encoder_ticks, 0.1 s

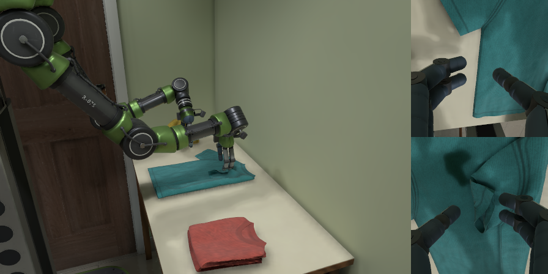R joints -10 32 63 47 -86 100, 647 -17 59, 0 14 -99, 0 -99 -14, 47, tips 0 -32 146, 12 32 147, -12 32 147. L joints 5 16 92 53 -105 101, 554 152 88, -1 -19 -98, 0 -98 19, 32, tips 0 25 146, 12 -24 147, -12 -23 147. Torso joints 637. Base. Camera 235 -1054 649, 28 87 -40, 95 -32 -2
1931,2407,2769,2585,1074,3187,47,0,-32,146,12,32,147,-12,32,147,2106,2225,3094,2651,853,3196,32,0,25,146,12,-24,147,-12,-23,147,637,0,0,2048

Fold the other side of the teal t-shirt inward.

1949,2407,2739,2630,1084,3152,49,0,-34,146,12,32,147,-12,32,147,2100,2312,2976,2580,871,3155,32,0,25,146,12,-24,146,-12,-23,146,637,0,0,2048
